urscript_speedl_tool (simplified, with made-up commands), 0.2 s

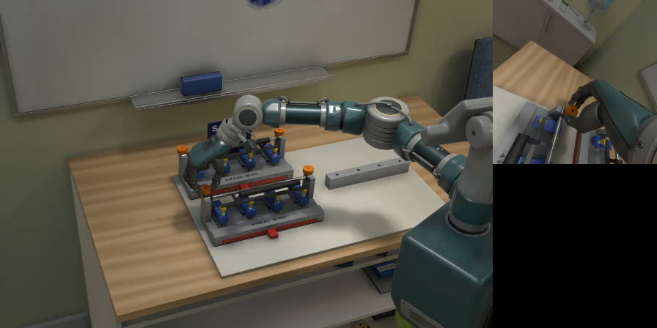R -57 1070 1328, 0 100 -2, -97 -1 -24, 20, tips 17 29 125, 24 63 125, 6 63 125, -10 42 56, -22 42 51. Camera 1197, 3 60 80, 100 -4 0

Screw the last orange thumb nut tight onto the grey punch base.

speedl(in_tool([-0.001, 0.003, 0.014, 0.00, 0.00, 0.00]), a=5)
rq_move(242)
set_thumb([0.000, 0.000, 0.000])
set_index([0.000, 0.000, 0.000])
set_middle([0.000, 0.000, 0.000])
set_ring([0.000, 0.000, 0.000])
set_little([0.000, 0.000, 0.000])
